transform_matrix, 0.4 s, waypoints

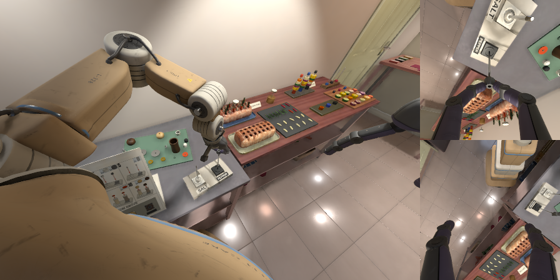R 375 -166 438, 0 0 -100, 0 100 0, 126, tips 0 -74 146, 0 74 147. L 419 191 204, 37 1 -93, -5 100 0, 11, tips 0 13 146, 0 -14 146. Base. Head 30 48. Camera 84 40 678, 58 33 -75, 50 -87 0
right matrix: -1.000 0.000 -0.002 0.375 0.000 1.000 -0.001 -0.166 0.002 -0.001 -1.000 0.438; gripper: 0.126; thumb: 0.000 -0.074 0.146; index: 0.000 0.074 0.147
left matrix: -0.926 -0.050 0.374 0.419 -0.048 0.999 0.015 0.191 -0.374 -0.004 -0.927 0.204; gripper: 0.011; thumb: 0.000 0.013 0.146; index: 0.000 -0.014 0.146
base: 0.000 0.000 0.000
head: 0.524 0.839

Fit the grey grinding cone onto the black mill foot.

right matrix: -1.000 0.000 -0.001 0.375 0.000 1.000 -0.001 -0.166 0.001 -0.001 -1.000 0.438
left matrix: -0.924 -0.050 0.380 0.420 -0.046 0.999 0.018 0.191 -0.381 -0.001 -0.925 0.196; gripper: 0.000; thumb: 0.000 0.010 0.145; index: 0.000 -0.009 0.144
